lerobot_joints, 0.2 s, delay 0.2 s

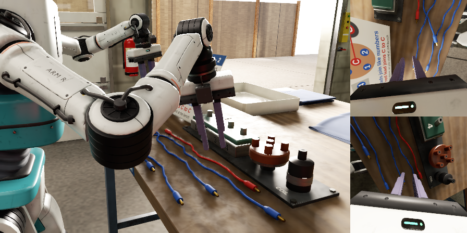R joints 56 48 -45 113 -114 103 -17, 482 -240 112, 24 6 -97, 90 -39 20, 28. L joints 60 60 -45 111 -103 106 -25, 457 321 136, 15 -1 -99, -91 -39 -13, 28. Torso joints 377. Base. Camera 190 -866 380, 28 92 -28, 96 -30 0
{"right_j1.pos": 56.0, "right_j2.pos": 48.4, "right_j3.pos": -44.7, "right_j4.pos": 113.1, "right_j5.pos": -113.6, "right_j6.pos": 102.9, "right_j7.pos": -17.5, "right_grip.pos": 22, "left_j1.pos": 60.4, "left_j2.pos": 59.8, "left_j3.pos": -45.1, "left_j4.pos": 110.7, "left_j5.pos": -103.2, "left_j6.pos": 105.5, "left_j7.pos": -25.3, "left_grip.pos": 22, "t1.pos": 376.8, "forward.pos": 0.0, "left.pos": 0.0, "turn_left.pos": 0.0}

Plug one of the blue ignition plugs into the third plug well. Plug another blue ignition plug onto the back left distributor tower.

{"right_j1.pos": 67.1, "right_j2.pos": 44.4, "right_j3.pos": -61.2, "right_j4.pos": 108.8, "right_j5.pos": -114.0, "right_j6.pos": 109.3, "right_j7.pos": -21.0, "right_grip.pos": 22, "left_j1.pos": 68.8, "left_j2.pos": 58.1, "left_j3.pos": -60.5, "left_j4.pos": 110.2, "left_j5.pos": -107.2, "left_j6.pos": 109.7, "left_j7.pos": -28.4, "left_grip.pos": 22, "t1.pos": 377.2, "forward.pos": -0.1, "left.pos": 0.0, "turn_left.pos": 0.0}
